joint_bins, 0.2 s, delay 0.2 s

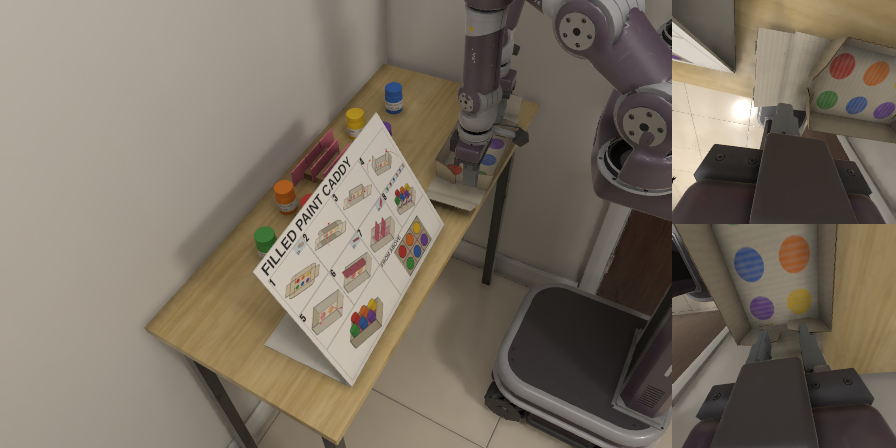R joints -9 46 28 95 1 11 -86, 413 -131 60, -2 0 -100, 100 7 -2, 41. L joints -16 54 5 122 -5 -2 26, 361 100 73, 1 0 -100, 7 -100 0, 0. Torso joints 782. Base. Camera 59 952 969, 41 -51 -75, -84 -53 -10

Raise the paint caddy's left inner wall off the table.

128 128 128 128 128 128 128 116 140 136 131 123 129 122 115 1 128 128 128 128
